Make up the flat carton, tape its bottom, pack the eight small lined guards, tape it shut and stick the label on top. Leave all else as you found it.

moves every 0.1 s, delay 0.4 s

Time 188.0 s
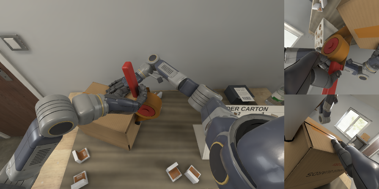C550 R477632352462590477425456450029t556604574i527643597m504653602r482644598l460623585e559596320 L493579319539502592428439532008t534459621i521429626m505444623r488447620l473442608e407612258 E480550

Rt499499501r500497502
Rm502493508r500498503 Lm500501500
Rt499500501 Lt478468481r500499500
Ri501492509r501497504 L496499502r500497501
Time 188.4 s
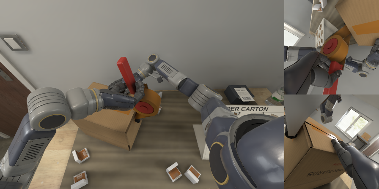C550 R477632352464590477425457450030t556604574i527644596m504654600r482645595l460623585e559596320 L491576320541501591429438533007t535459621i521429626m505445622r488443621l473442608e405609260 E480550

Rt499500501m502490510 L493498502501499502500
Rt500499501 L489497502499499498500m500502499r500501500
Rt500498501i502492508r500497505 L486496502498499495500
Rm502490511 L486496503498498495500
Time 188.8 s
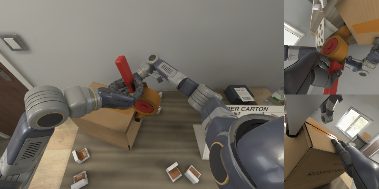C550 R477632352464590477425457450031t556604574i526644596m504654600r482645595l460623585e559596320 L491575320541502591429438533006t536459621i521429626m505447621r488447620l473442608e405608260 E480550

Rm502491510 L487496503498498495500r500499500
Rt505498501i501491509m501489511r500496505 L487495502498499494500
Rt501499501m501490511r500496505 L487496502498499494500
Rt505498501 L487497503497499494500i498531489r500501500
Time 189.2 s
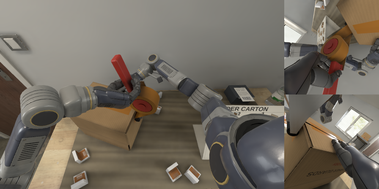C550 R477632352464590477425457450030t555604574i527644596m504654601r483645596l460623585e559596320 L489574321541501591426443534006t535459621i521429626m505447621r488445620l473442608e404610257 E480550

Rt503498501m501490510 L486498504497499493500r500502499
L486499504497499492500
Rt503499501 L487500504497499492500r500499500
Rt498501501 L487500504497499491500i498532488r500500501
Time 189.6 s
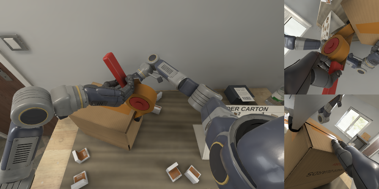C550 R477632352463590477425456450030t555603574i527644597m505654602r483645597l460623585e559596320 L484572321540501592418455536007t535459621i523429626m505446621r488445620l473442608e405614252 E480550

L487500504497500491500
L488499504497500491500i499536485m501505497
L489499504496500490500t482469481m501508496r500497501
Rm501490510 L489500503496500489500r500495501
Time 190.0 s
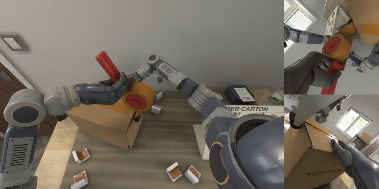C550 R477632352463590477425456450031t557603574i527643597m505653602r483645598l460623585e559596320 L479572323540501592413469538007t534459621i522429626m504445622r488446619l473442608e407618247 E480550

Rr499497504 L488500503496500489500
L488501504496500490500t482467480i499534486r500502499
Rr500497503 L489501504497500491500r500505498
Rr500497504 L489501504497500492500
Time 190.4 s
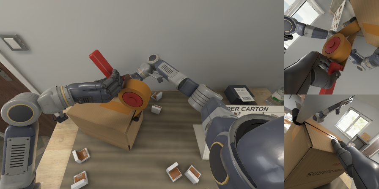C550 R477632352463590477425456450030t556604574i527643597m504654602r483645598l460623585e559596320 L475572325540499592409485539009t531460622i520429626m504443623r488445621l473442608e411622243 E480550

Rr500497503 L486501504498500494500e499501495
Rr500498503 L483501505499500496500r500499501
L482502505499500497500
Rm501489510r500498502 L482502505499500498500
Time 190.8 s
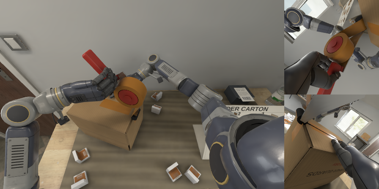C550 R477632352463590477425456450030t556604574i527643597m504654602r482645598l460623585e559596320 L471573326540499592408501540010t529461622i521430626m504442623r488443621l473442608e414625239 E480550

Rr500496504 L482502506499500498500i499533487m501510495r500498501
Rt498501500r500497503 L482503506499500498500
Rr500497503 L482502506499500498500
Rm501489511r500496503 L483501506499500498500
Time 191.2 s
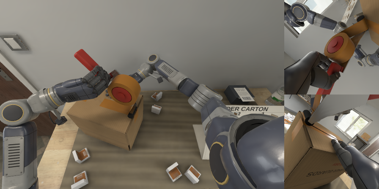C550 R478632352463590477425456450030t556604574i527643597m504654602r482645597l460623585e559596320 L463573328540497592409512540011t528462622i521430626m504442623r488445620l473442608e414626237 E480550

Rt499500501m501488511 L487501504
Rm501488512 L494501502500500500500
Rt500500501r500495505
Rt498500501m501489511r500496504
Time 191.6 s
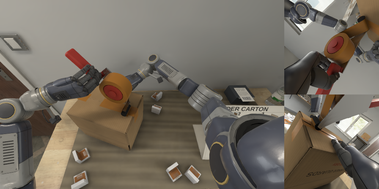C550 R477632352463590477425456450029t555604574i527643597m504653601r482645597l460623585e559596320 L455574331540497592410517539011t526462622i518431626m504440624r488444621l473442608e413625238 E480550

Ri501492509 Lt487466480i502533487m502512494
Rt497501500 L500500500501500503500
Rt500500501r500497504 L501500501503500506500
Rt501500500i501493508 L502500503504501508500
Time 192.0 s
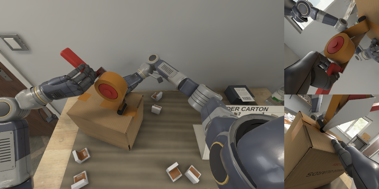C550 R477632352463590476425456450029t555604574i527643597m504653602r482644597l460623585e559596320 L452575332540497592410518539011t525462622i518431626m504440624r488444621l473442608e413625238 E480550

Rr500496505 L502501503504501509500
Rt501500500i501491509 L497501504504500507500
Rr500497504 L490502505502500504500
Rt499500500i501492508 L483502506
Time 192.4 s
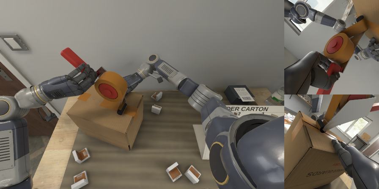C550 R477632352463590476425456450029t554605575i527644597m504653602r482644597l460623585e559596320 L452574333540497592409514540011t526462622i519431626m505440624r488444621l473442608e412624239 E480550

Ri501493507 L480502507501500501500
Rt501499500 L481502507500500500500e491494502
L482502506500500500500
Rt501500500i501492507m501489512 L481501506
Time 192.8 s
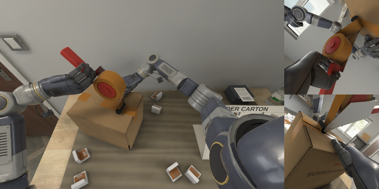C550 R477632352463590476425456450029t555604574i527644597m504653602r482645597l460623585e559596320 L449575335541496591409506541010t529462622i519431626m505442623r488444621l473442608e410622241 E480550

Rt503499501 L481501507501500500500
Rt502499501i501492508 L482502507
Ri501491509m501488512 L482502506500499500500
Ri501492508m501487513r501497503 L481502506
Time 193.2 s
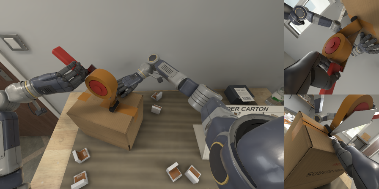C550 R477632352463590477425456450029t554604574i527644597m504653602r482645597l460623585e559596320 L442575337541496591409508541010t529462622i519431626m505442623r488444621l473442608e407620242 E480550

Ri501491509 L481501507500500500500
Rm501487512 L482501507
L482501507
L482502506
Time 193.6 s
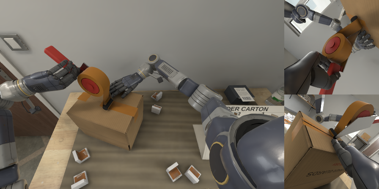C550 R478632352463590477425456450030t556604574i527643597m504654602r482645597l460623585e559596320 L433576340540496591409511540010t529462622i519431626m505442623r488444621l473442608e404618244 E480550

Rm501489510r500497503 L482501506501499501500e491491504
L482501506e491490504
L481501507500500501500e492489506
L481501507e493489507
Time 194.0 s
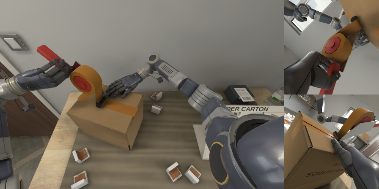C550 R477632352463590477425456450029t556604574i527643597m505653602r483645598l460623585e559596320 L424576343541496591409512541010t529462622i519431626m505442623r488444621l473442608e402615246 E480550

Rt499500500r500497504 L482502507501500501500e493489507
Ri500491509 L482501506
Rm500489511 L481501506500499501500
L481501506500499501500
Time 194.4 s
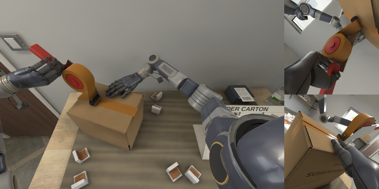C550 R478632352463590476425456450029t556604574i527643597m505653602r483645597l460623585e560596320 L416577346540496591410513541010t529462622i519431626m505442623r488444621l473442608e399611248 E480550

Rt499500500r500497503 L482501506
L482501507501500501500
L482501507
Rm501489511 L486501505
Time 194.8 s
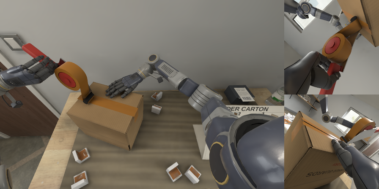C550 R478632352463590477425456450029t555604574i527643597m504653602r482645598l460623585e560596320 L407577349540496592410514540010t529462622i519431626m505442623r488444621l473442608e396606251 E480550

Rt501500501 L494500502
Rt502500501
Rt500500501i500492509
Rt501499500
